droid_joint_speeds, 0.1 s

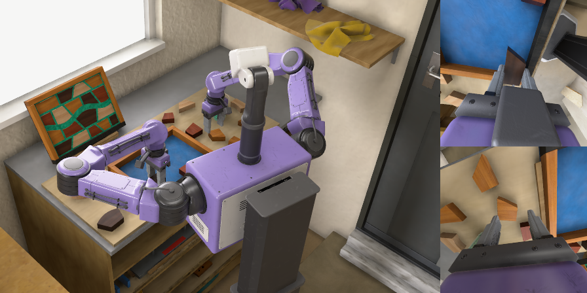R joints 128 28 31 94 -34 -66 45, 539 -214 85, 0 0 -100, -15 99 0, 58. L joints 96 47 79 124 -60 -99 32, 394 121 85, 0 0 -100, -97 -26 0, 38. Torso joints 754. Base. Camera -858 768 1457, 61 -45 -65, -55 -83 5

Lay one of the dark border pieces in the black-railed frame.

[-0.04, -0.05, -0.09, -0.07, 0.06, 0.08, 0.21, 0.38, 0.01, 0.00, 0.00, 0.00, 0.01, 0.00, 0.00, 0.62, -0.002, 0.000, 0.000, 0.00]
